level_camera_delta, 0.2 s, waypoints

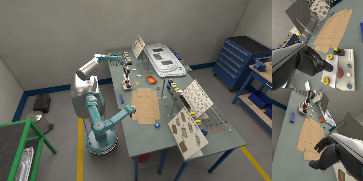R -34 1218 938, 0 100 0, 41 0 91, 40, tips 15 19 124, 24 74 125, 7 74 125. L -128 1269 1681, 2 100 1, -87 1 49, 6, tips 14 -36 123, 24 -63 126, 5 -50 120. Base. Camera 1466, 0 69 73, 100 0 0

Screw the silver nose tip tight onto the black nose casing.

R500500499500500500501t500501500i500500500m500500500 L499501496500529501495t504474489i497519493m500501500 B500500500
